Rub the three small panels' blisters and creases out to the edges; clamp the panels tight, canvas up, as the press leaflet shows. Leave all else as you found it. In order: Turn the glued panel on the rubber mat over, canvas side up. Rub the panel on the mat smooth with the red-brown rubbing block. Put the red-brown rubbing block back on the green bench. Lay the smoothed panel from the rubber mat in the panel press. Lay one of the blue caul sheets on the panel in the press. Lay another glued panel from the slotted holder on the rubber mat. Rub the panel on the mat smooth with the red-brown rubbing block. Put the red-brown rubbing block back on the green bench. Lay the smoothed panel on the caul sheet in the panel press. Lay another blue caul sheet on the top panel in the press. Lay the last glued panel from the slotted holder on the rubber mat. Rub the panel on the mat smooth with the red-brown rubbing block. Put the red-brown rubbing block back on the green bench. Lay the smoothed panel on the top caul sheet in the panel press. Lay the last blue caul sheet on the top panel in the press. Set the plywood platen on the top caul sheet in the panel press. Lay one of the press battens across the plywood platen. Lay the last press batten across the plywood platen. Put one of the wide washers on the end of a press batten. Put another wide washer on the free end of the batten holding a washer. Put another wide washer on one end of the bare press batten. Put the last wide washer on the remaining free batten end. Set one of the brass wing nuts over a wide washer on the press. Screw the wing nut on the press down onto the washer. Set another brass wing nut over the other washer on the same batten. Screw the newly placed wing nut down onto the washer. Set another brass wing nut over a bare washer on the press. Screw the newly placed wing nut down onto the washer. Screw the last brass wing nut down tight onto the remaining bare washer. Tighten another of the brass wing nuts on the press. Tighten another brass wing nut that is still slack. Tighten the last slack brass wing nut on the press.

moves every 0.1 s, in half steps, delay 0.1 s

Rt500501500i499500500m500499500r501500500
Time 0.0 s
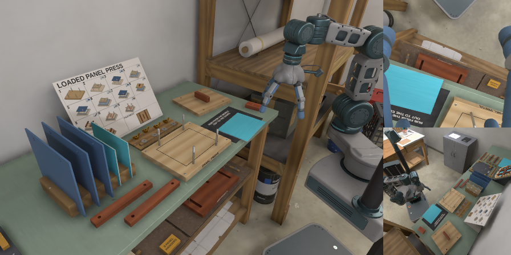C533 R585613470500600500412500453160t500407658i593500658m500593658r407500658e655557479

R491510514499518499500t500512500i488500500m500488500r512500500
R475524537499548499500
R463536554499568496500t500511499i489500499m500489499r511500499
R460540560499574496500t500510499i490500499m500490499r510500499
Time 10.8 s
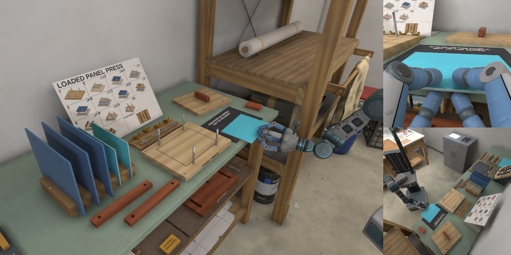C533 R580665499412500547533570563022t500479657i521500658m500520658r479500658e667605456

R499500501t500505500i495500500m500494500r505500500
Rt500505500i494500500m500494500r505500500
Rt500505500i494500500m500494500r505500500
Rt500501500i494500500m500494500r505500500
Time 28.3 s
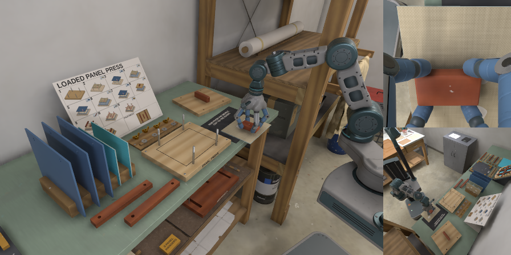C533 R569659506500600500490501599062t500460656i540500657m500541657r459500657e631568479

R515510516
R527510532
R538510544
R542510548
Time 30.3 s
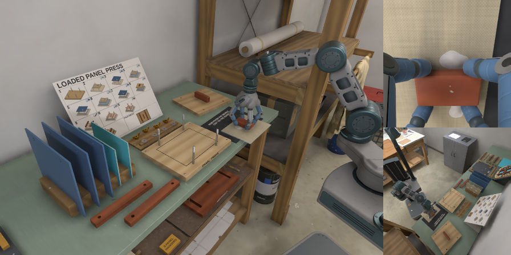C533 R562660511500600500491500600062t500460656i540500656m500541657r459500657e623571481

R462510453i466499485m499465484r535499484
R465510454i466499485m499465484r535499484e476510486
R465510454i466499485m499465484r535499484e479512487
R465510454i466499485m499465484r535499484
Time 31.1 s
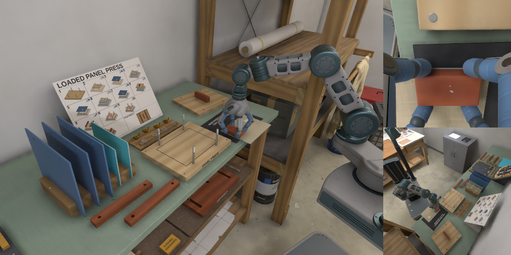C533 R549659495500600500490500600062t500460656i540500657m500540657r459500657e615573475

R500492500i466499485m498465484r535499484
Ri466499485m498465484r535499484
Ri466499485m498465484r535499484
Ri466499485m498465484r535499484
R516500518i466499485m498465484r535499484
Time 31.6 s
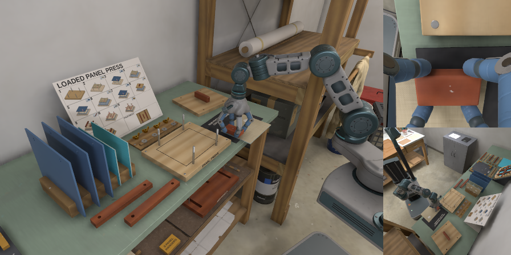C533 R549658494500600500490500599062t500460656i540500657m500540657r459500657e615572475

R544500547i466499485m498465484r535499484
R564500569i466499485m498465484r535499484
R573502575i466499485m498465484r535499484
R556508557i466499485m498465484r535499484
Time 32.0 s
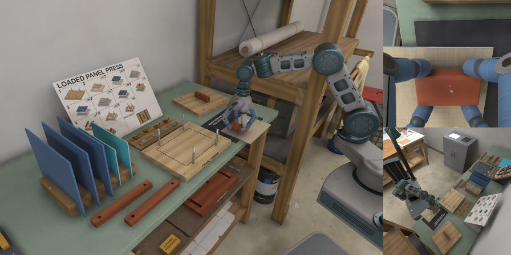C533 R556658503500600500490500599062t500460656i540500657m500540657r459500657e620571478

R529516531i466499485m498465484r535499484
R512516513i466499485m498465484r535499484
R509510513i466499485m498465484r535499484
R522508526i466499485m498465484r535499484
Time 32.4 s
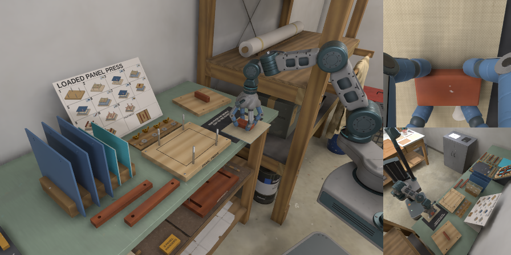C533 R564660511500600500489500599062t500460656i540500657m500540657r459500657e625571481

R531508539500502500500i466499485m498465484r535499484
R540508545i466499485m498465484r535499484
R541508547i466499485m498465484r535499484
R541508547i466498485m498465484r535499484
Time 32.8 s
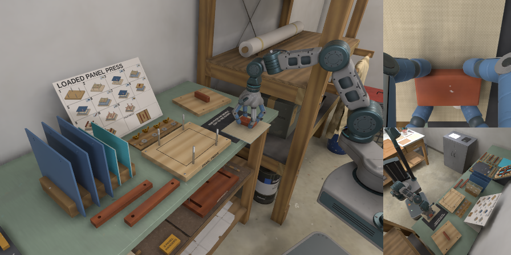C533 R570660518499600500490500599062t500460656i540500657m500540657r460500656e629570484

R539508548t500521493i466498485m498465484r535498484
R534502539i466498485m498465484r535498484
R522490523i466498485m498465484r535498484
R508484509i466498485m498465484r535498484
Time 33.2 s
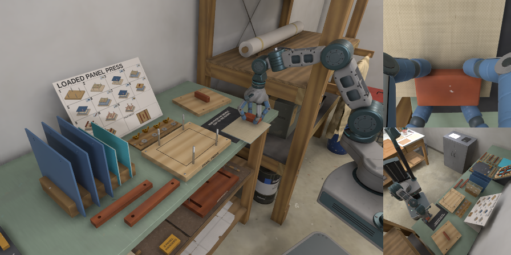C533 R577659527500600500490500600062t500460656i540500657m500540657r459500657e633570487

Ri466498485m498465484r535498484
Ri466498485m498465484r535498484
Ri466498485m498465484r535498484
Ri466498485m498465484r535498484
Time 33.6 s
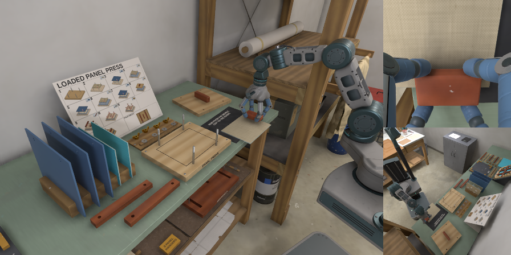C533 R577658528500600500490500600062t500460656i540500657m500540657r459500657e633570487

R501496504i466498485m498465484r535498484
R505486523500498500500i466498485m498465484r535498484
R510476546500494500500i466498485m498465484r535498484
R515480566500492500500i466498485m498465484r535498484
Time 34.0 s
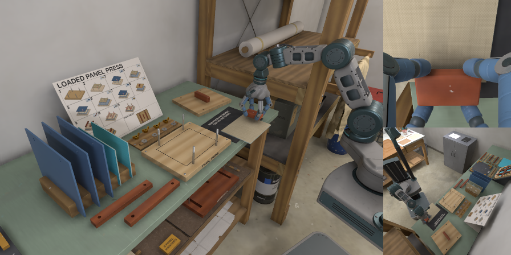C533 R578655532500600500488500599062t500460656i540500657m500540657r459500657e633571489

R519492578500492500500i466498485m498465484r535498484e499530542
R520500583500490500500i466498485m498465484r535498484
R520500586500490500500i466498485m498465484r535498484
R517500583501490499500i466498485m498465484r535498484
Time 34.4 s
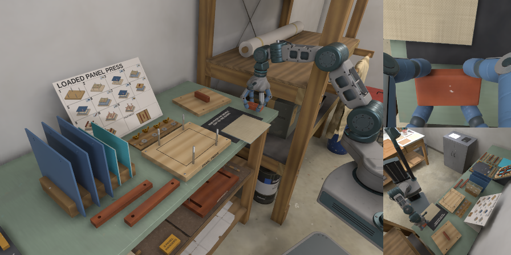C533 R582654549500600500481500598062t500460656i540500657m500540657r459500657e632577498

R516500576501492499500i466498485m498465484r535498484
R511500547i466498485m498465484r535498484
R505500517500498500500i466498485m498465484r535498484
R499498501i466498485m498465484r535498484
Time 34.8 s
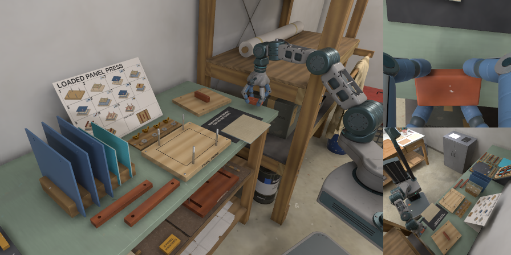C533 R584654560500600499477501597062t500460656i540500657m500540657r459500657e630583504

Ri466498485m498465484r535498484
Ri466498485m498465484r535498484
R500512500i466498485m498465484r535498484
R499530499i466498485m498465484r535498484
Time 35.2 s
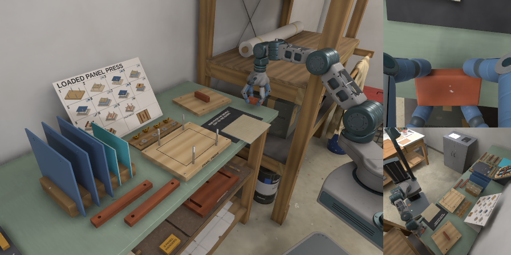C533 R584654560500600500477500597062t500460656i540500657m500540657r459500657e630583504

R500540500t500511497i482499494m499481494r519499494
R500532500t500499500i499500500m500499500r499500500
R500518500t500498500i502500500m500502500r498500500
Rt500496500i504500500m500504500r496500500
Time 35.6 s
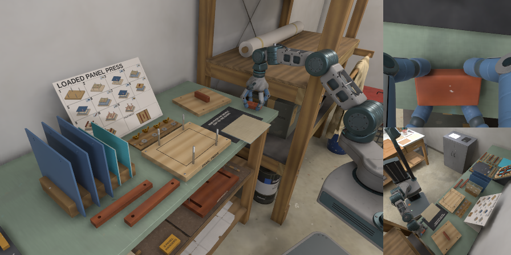C533 R584661560500600500477500597066t500458656i542500657m500542657r457500657e629584505

Rt500491500i509500500m500510500r491500500
Rt500489500i511500500m500511500r490500500
Rt500492501i508500500m500508500
Rt500497501i504500500m500503500r497500500
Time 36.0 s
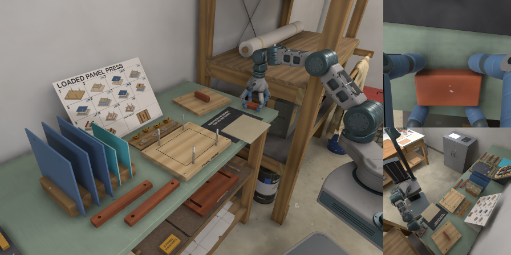C533 R584661560500600500477500597084t500448657i551500657m500551657r449500657e629584505

Rr499500501
Rt500501500
hold
R500496500t500506500i495500500m500494500r506500500
R500480500t500512500i489500501m500488500r512500500
R500462500t500512500i489500500m500488500r512500499
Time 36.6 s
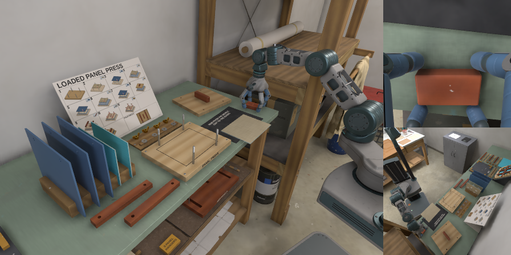C533 R584660560500600500477500597077t500452657i549500657m500548657r452500658e629584505

R499450499t500512500i489500500m500488500r512500500
R500452500t500512500i488500500m500488500r512500500
R500472500t500512500i489500500m500489500r512500500
R500490500t500511500i489500500m500489500r512500500
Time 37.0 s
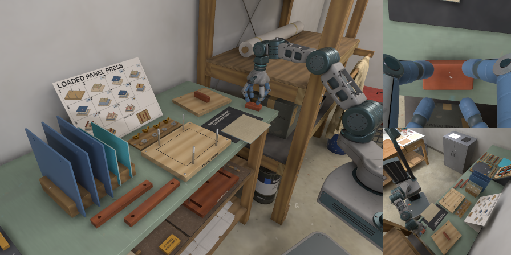C533 R584651560500600500477500597047t500468658i535500657m500534657r466500658e629582504

Rt500505500i494500500m500495500r505500500
Rt500503500i495500500m500495500r505500500
Ri496500500m500497500
Rt500505498i494500498m500494498r507500497 B497500503
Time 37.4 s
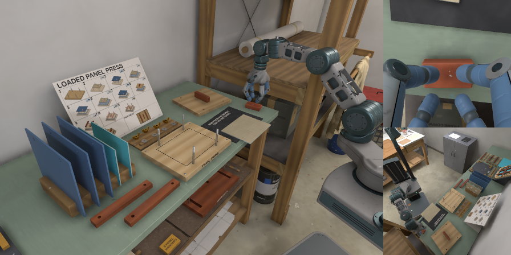C533 R584651560500600500477500597035t500474657i529500657m500528657r473500658e629582504

Rt500502499i498500499m500498499r503500499 B488500513
Rt500499500i499500500m500500501r500500501 B475499527
R500496494t500498501m500501501r498500501 B462499541
R497496494 B452498550
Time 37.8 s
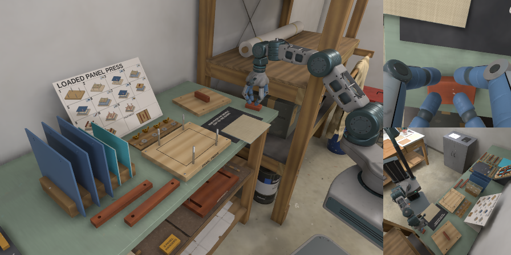C533 R580651549500600499472501596031t500475657i525500656m500525657r475500657e629582498

R500498497i500500501 B445497557
B441496562
B439496562
B440497560
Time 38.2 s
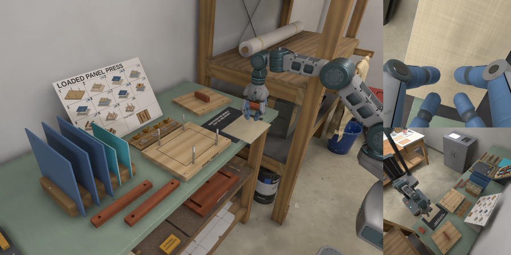C533 R570651503501600500453500588032t500475657i526500658m500526657r475500657e629582461

R501500501 B444497555
B452498549
B462498539
R501502504 B474499526
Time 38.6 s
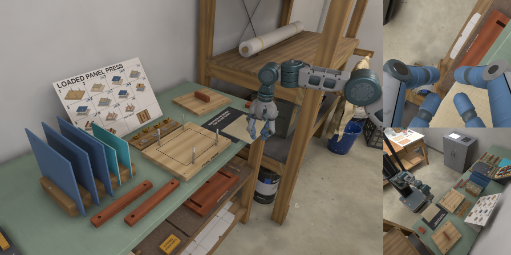C533 R571650469500600500440500580032t500475657i526500658m500526657r475500657e634582436

B487499512
R501502507
hold
hold
